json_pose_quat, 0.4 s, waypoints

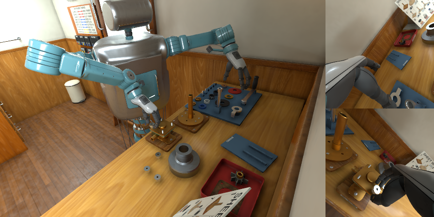R 379 -50 943, -1 -1 -100, 92 39 -1, 32, tips 15 23 124, 24 70 125, 7 70 125. L 444 356 1052, 0 0 -100, -100 0 0, 96, tips 15 12 123, 24 -106 124, 6 -106 125. Base. Camera 959 -231 1397, -78 33 -54, 44 89 -9
{"right": {"position": [0.379, -0.050, 0.943], "rotation": [0.001, -0.551, -0.834, 0.006], "gripper": 0.032, "thumb": [0.015, 0.023, 0.124], "index": [0.024, 0.070, 0.125], "middle": [0.007, 0.070, 0.125]}, "left": {"position": [0.444, 0.356, 1.052], "rotation": [0.002, 0.705, -0.709, 0.001], "gripper": 0.096, "thumb": [0.015, 0.012, 0.123], "index": [0.024, -0.106, 0.124], "middle": [0.006, -0.106, 0.125]}, "base": [0.000, 0.000, 0.000]}

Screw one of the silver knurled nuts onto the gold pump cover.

{"right": {"position": [0.379, -0.050, 0.937], "rotation": [-0.001, -0.222, -0.975, 0.002], "gripper": 0.022, "thumb": [0.015, 0.028, 0.124], "index": [0.024, 0.066, 0.125], "middle": [0.007, 0.065, 0.125]}, "left": {"position": [0.444, 0.357, 1.052], "rotation": [0.002, 0.706, -0.709, 0.000], "index": [0.024, -0.105, 0.124]}}
